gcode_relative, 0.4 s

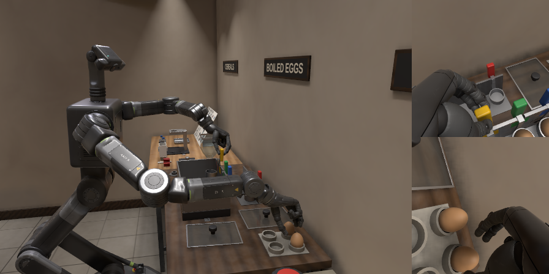R 691 -437 823, 30 -35 -89, 86 50 10, 52, tips 15 13 125, 24 80 125, 6 80 126, -10 40 66, -22 39 59. L 536 -15 975, -6 -46 -88, -100 0 7, 9, tips 16 -34 125, 24 -60 125, 6 -58 126, -10 -43 56, -22 -42 51. Base. Camera 289 -1274 1368, 13 96 -24, 99 -14 -2

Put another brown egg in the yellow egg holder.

T1 G91 G1 X9.3 Y-12.5 Z-25.8 A0.0 B0.0 C0.0 S51.4
T1 M100 (thumb) -0.1 1.1 0.0
T1 M100 (middle) 0.0 -1.3 0.0
T2 G91 G1 X8.4 Y-0.4 Z-16.0 A0.5 B-0.1 C-0.6 S0.0
